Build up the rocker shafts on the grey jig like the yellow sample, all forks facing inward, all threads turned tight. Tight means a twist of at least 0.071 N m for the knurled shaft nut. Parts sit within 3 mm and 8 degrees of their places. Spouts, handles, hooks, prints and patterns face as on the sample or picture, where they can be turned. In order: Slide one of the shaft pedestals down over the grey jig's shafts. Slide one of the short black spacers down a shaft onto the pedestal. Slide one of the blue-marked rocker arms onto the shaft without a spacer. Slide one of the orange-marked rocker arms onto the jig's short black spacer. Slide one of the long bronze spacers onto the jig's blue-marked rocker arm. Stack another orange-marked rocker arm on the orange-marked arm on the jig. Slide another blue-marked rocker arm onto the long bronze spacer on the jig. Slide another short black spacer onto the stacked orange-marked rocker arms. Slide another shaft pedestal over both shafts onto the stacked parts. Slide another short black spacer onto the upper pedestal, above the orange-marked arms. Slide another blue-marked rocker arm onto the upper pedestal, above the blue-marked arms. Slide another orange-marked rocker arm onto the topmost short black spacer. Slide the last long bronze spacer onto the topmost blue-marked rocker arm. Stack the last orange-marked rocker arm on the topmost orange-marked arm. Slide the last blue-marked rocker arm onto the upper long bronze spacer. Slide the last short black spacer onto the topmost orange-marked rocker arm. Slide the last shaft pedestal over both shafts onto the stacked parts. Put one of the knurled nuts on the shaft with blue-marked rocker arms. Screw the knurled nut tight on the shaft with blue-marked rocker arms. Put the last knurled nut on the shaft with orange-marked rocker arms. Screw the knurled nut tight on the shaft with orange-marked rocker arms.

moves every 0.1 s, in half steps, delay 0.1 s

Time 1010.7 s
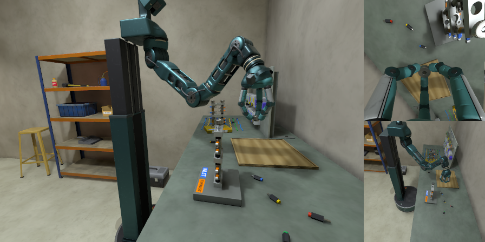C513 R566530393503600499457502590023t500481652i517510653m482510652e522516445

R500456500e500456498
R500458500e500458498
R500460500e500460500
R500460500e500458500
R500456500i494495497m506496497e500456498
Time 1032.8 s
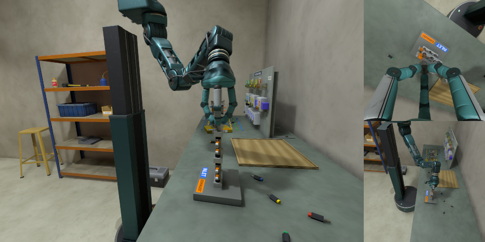C513 R529530373501600500535499594016t500484652i514508653m486508652e504498441

R502504500502614502500
R500496500500572502500t500499500
R500488502500520502500
R502488500500456500500
R502494502500406500500
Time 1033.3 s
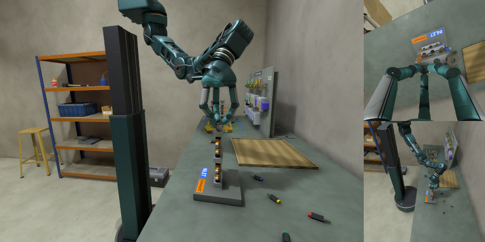C513 R529529373501600500589500545017t500483652i514508653m485508652e510487435

R497498504500386502500t500501500
R496500501500382502500
R498502500500382500500
R498504498500390500500
R498510498500430500500
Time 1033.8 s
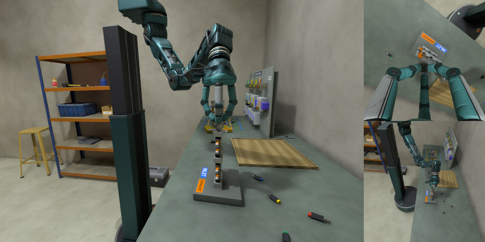C513 R529528373500600501510499599017t500484652i514508653m485508653e502499442

R498516500500482500500
R500512502500546498500
R501506504500594500500
R502506502502616500500
R502506500502622500500
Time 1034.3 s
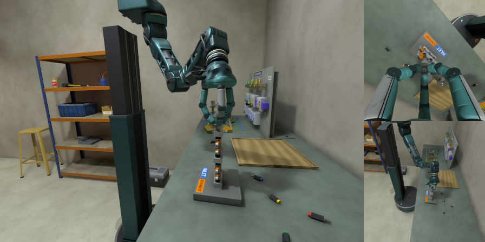C513 R529530373501600500514500599017t500484652i514508653m485508652e502500442

R502506500500622502500
R502504502500614502500
R502496502500572502500
R500488500502520502500
R500488500502456502500
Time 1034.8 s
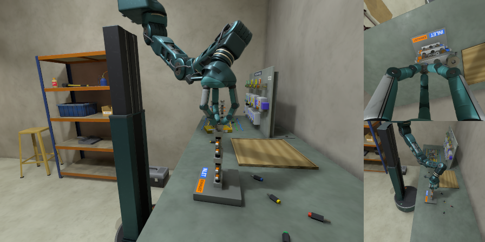C513 R529530373501600499589499545017t500483653i514508653m485508652e510488435

R500492500500408500500
R497498504500386500500
R497498504500382500500
R498502500500380500500
R498506498498388500500
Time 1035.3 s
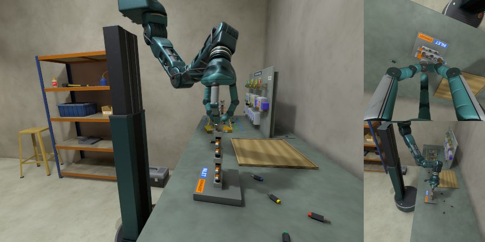C513 R529528373500600501532499595017t500484652i514508653m485508653e504497441

R498510498498432500500
R500514500500484500500
R500512502502546500500
R501506504500594500500
R502506502500616500500
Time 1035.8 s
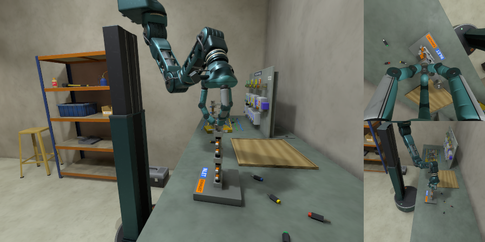C513 R529530373500600500494500600017t500484652i514508653m485508652e500501442

R502506500500622500500
R502506500502622500500
R500504502502614502500
R500496502499572504500
R502488500500518502500
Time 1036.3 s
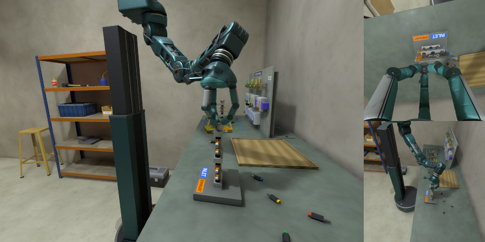C513 R529530373502600500585499553017t500483652i514508653m486508652e509489436

R502488500500456500500
R498492502500408500500
R495498503500386502500
R498500502500382500500
R500502500500380500500
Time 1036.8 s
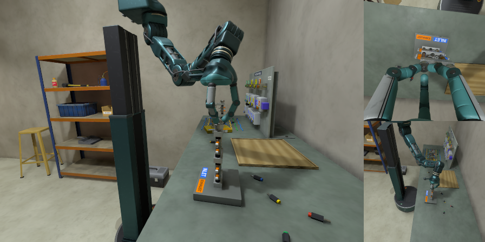C513 R529528373501600500552499585017t500484652i514508653m485508653e506495440

R498502498500388500500
R498502498498430500500
hold
hold
hold
